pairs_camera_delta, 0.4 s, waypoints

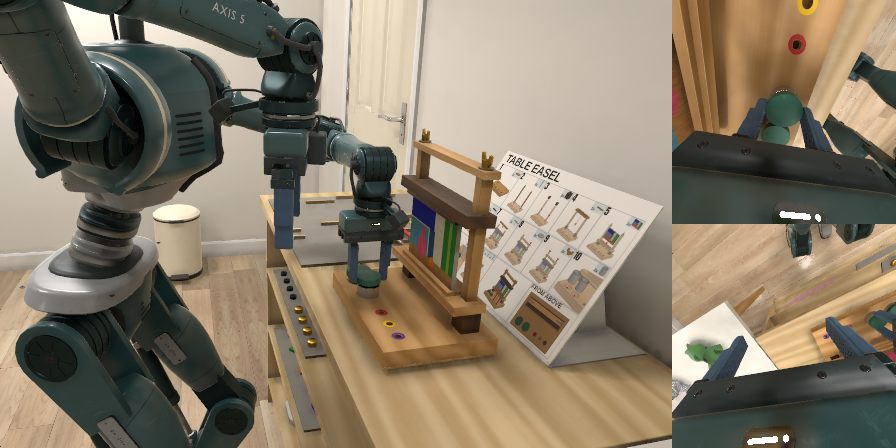R -60 -3 663, -4 94 33, 0 -33 94, 110. L 60 93 983, -4 94 33, -96 5 -26, 48. Base. Camera 483, 4 -94 -33

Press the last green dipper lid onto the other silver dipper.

L: position x=+0 y=+10 z=+3 grip=-10 | base forward=+0 left=+0 turn_left=+0.0
